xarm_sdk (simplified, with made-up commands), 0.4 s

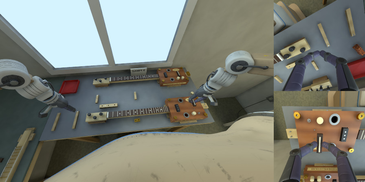R 244 -442 109, 0 0 -100, 18 98 0, 11, tips 0 -13 146, 0 14 146. L 368 308 127, 0 0 -100, 52 85 0, 0, tips 0 9 145, 0 -5 146. Base. Head -14 57. Camera 82 -19 644, 52 -13 -84, -25 -97 0
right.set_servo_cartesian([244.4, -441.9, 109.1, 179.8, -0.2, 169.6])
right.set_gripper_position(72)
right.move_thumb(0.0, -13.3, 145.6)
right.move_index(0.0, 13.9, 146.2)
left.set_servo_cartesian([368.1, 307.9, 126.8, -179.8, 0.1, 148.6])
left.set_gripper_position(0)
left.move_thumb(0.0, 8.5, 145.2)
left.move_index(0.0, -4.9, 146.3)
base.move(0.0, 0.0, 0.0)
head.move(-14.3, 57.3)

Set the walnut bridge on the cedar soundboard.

right.set_servo_cartesian([238.7, -460.6, 95.4, 180.0, -0.3, 171.3])
right.set_gripper_position(0)
right.move_thumb(0.0, -3.2, 141.6)
right.move_index(0.0, -1.7, 140.1)
left.set_servo_cartesian([368.2, 307.8, 126.8, -179.8, 0.1, 148.6])
left.move_thumb(0.0, 6.8, 144.3)
left.move_index(0.0, -1.5, 144.9)
base.move(0.0, -0.1, 0.0)
